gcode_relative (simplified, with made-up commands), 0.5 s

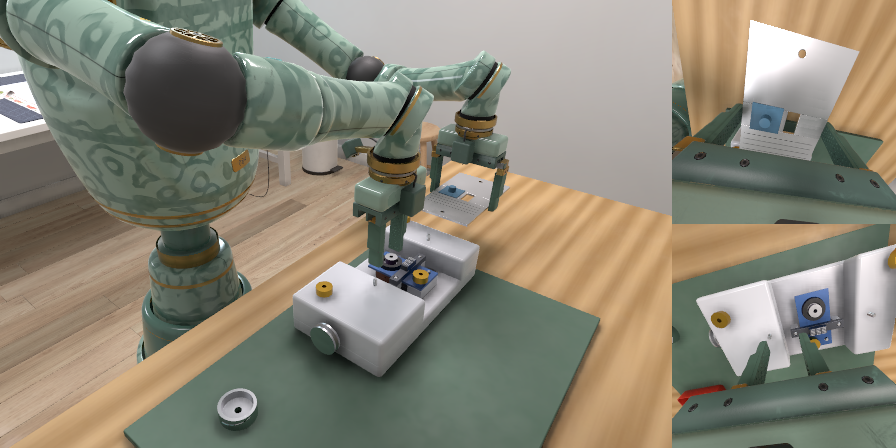R 446 -114 131, -1 0 -100, 34 94 0, 42. L 534 133 118, 0 -1 -100, 94 -34 0, 106. Base. Camera 561 -682 513, -28 82 -51, 95 32 0

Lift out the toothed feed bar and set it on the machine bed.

T1 G91 G1 X25.4 Y42.4 Z-12.1
T2 G91 G1 X7.8 Y20.5 Z0.1 A0.0 B0.0 C0.0 S95.0
